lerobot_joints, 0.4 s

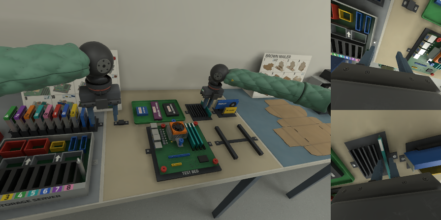R joints 84 44 -90 95 -95 86 -128, 834 -228 845, 0 0 -100, -1 -100 0, 18. L joints 110 63 -106 124 98 -86 -115, 633 302 983, 0 0 -100, 11 -99 0, 60. Torso joints 587. Base. Camera 208 247 1380, 72 -27 -64, -23 -96 14
{"right_j1.pos": 84.3, "right_j2.pos": 44.2, "right_j3.pos": -90.1, "right_j4.pos": 95.2, "right_j5.pos": -95.1, "right_j6.pos": 86.0, "right_j7.pos": -128.3, "right_grip.pos": 17, "left_j1.pos": 110.1, "left_j2.pos": 63.2, "left_j3.pos": -106.3, "left_j4.pos": 123.6, "left_j5.pos": 98.0, "left_j6.pos": -86.3, "left_j7.pos": -115.0, "left_grip.pos": 55, "t1.pos": 587.4, "forward.pos": 0.0, "left.pos": 0.0, "turn_left.pos": 0.0}

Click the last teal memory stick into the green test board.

{"right_j1.pos": 84.0, "right_j2.pos": 44.2, "right_j3.pos": -90.2, "right_j4.pos": 95.2, "right_j5.pos": -95.3, "right_j6.pos": 85.8, "right_j7.pos": -128.8, "right_grip.pos": 0, "left_j1.pos": 110.1, "left_j2.pos": 63.2, "left_j3.pos": -106.3, "left_j4.pos": 123.6, "left_j5.pos": 98.0, "left_j6.pos": -86.3, "left_j7.pos": -115.0, "left_grip.pos": 55, "t1.pos": 587.4, "forward.pos": 0.0, "left.pos": 0.0, "turn_left.pos": 0.0}
